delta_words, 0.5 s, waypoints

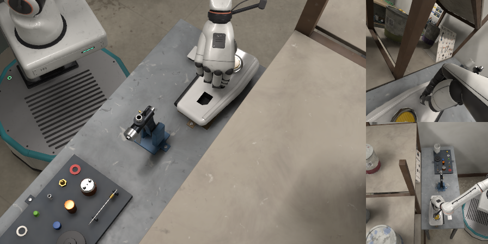R 178 1113 698, 9 99 -4, -11 -3 -99, 0, tips 22 55 177, 24 71 178, 9 62 101, -14 57 90, -30 56 81. Camera 1198, 5 89 45, 100 -5 0

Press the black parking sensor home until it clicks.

R left 2 down 16t500509497i501495498m500500497r500501498l500501498
